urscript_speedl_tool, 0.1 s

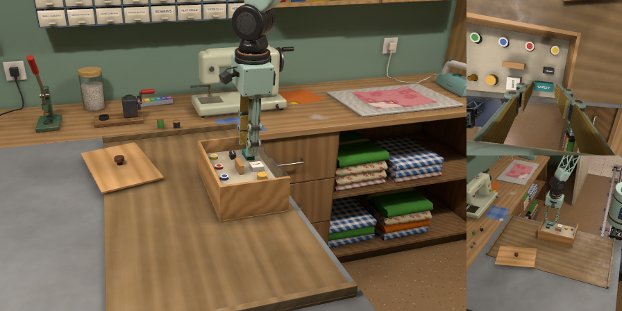R 41 508 1134, -2 100 9, -26 -9 96, 56. Camera 622, 0 44 90, 100 0 0

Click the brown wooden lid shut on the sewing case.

speedl(in_tool([0.070, 0.043, -0.186, 0.00, 0.00, 0.00]), a=5)
rq_move(173)
